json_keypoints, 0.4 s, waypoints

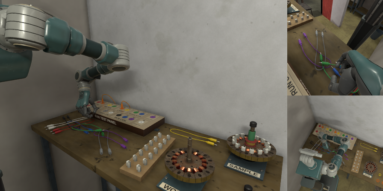R 399 -24 80, 25 -30 -92, -95 -24 -18, 12, tips 17 28 106, 17 66 108, 6 43 74, -10 41 66, -22 39 60. Base. Camera -244 -690 439, 84 47 -28, 48 -88 -3
{"arm": {"points": [369.4, 12.1, 190.4, 414.6, -19.9, 82.7, 384.2, -27.5, 76.9], "thumb": [16.9, 27.9, 106.4], "index": [17.4, 66.2, 107.6], "middle": [6.3, 43.2, 74.0], "ring": [-9.9, 40.5, 66.1], "little": [-21.7, 39.2, 59.6]}, "base": [0.0, 0.0, 0.000]}

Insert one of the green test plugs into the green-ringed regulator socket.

{"arm": {"points": [337.4, 0.1, 142.8, 380.6, -41.8, 37.7, 352.0, -58.1, 37.6], "thumb": [16.8, 27.0, 106.5], "index": [17.4, 66.0, 107.6], "middle": [6.3, 43.3, 74.1], "ring": [-9.9, 40.3, 65.8], "little": [-21.5, 39.3, 59.7]}, "base": [-0.1, 0.1, 0.000]}
